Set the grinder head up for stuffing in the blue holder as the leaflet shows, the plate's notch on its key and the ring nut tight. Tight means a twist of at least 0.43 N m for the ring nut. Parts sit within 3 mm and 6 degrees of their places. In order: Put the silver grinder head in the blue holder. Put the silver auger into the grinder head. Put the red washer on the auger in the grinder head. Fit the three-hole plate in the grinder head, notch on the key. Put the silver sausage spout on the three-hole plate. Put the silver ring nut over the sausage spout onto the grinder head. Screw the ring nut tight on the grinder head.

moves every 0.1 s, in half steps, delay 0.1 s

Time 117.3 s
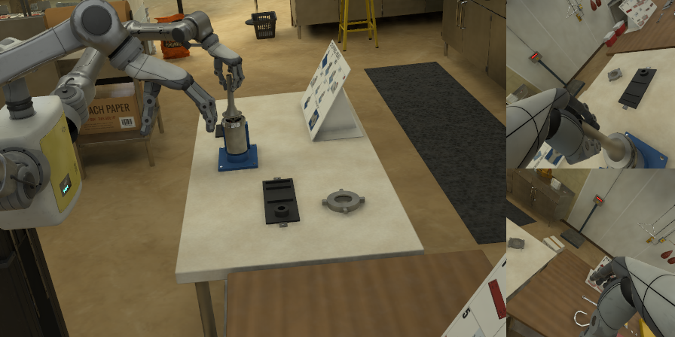C527 R456600504500600500600500501104t509490633i525612635m507613635r489613631e349579482 L466658721500600501409499541012t516466634i526437635m507439635r489453560e359615757

L496500498500500497500t500489497
L496502498502500496500t500489497
L494502499504500495500t500489497i498508497
L494502499504500495500t500489497
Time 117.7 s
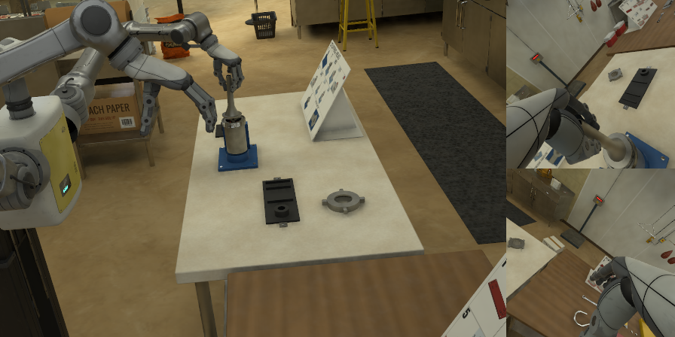C527 R456600503500600500600500501104t509490633i525612635m507613635r489613631e349579482 L466658721501600502409501541012t516466634i526437635m507439635r489453560e359615757

L496504501502498496500t500489497
L497508500t500489497
L499510498t500489497
L499510498t500489497
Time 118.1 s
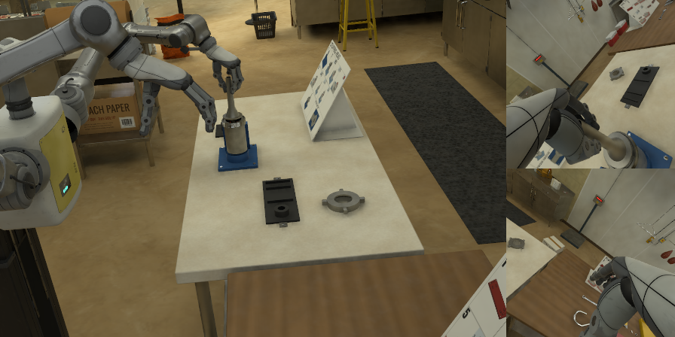C527 R456600503500600500600500501104t509490633i525612635m507613635r489613631e349579482 L465660721504600503409502541012t516466634i526437635m507439635r489453560e357615758

L497508500t500489497
L497508500t500489497
L497508500t500489497
L497508500t500489497
